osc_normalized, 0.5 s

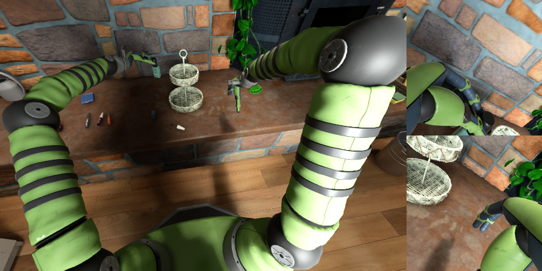R 665 -278 204, 0 0 -100, 100 0 0, 118, tips 15 -28 141, 23 110 144, 6 110 144. L 930 108 304, 29 -84 -45, -95 -32 -1, 20, tips 15 -24 147, 23 -60 144, 6 -60 143. Camera 47 -13 762, 61 -10 -79, -17 -99 0

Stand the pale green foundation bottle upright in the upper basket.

[0.000, -0.001, 0.000, 0.000, 0.000, 0.000, -1.00, 0.000, 0.000, 0.000, 0.000, 0.000, 0.000, 0.000, 0.000, 0.000, -0.015, -0.455, 0.133, -0.063, -0.015, -0.090, 0.90, 0.000, 0.000, 0.000, 0.000, 0.000, 0.000, 0.000, 0.000, 0.000]
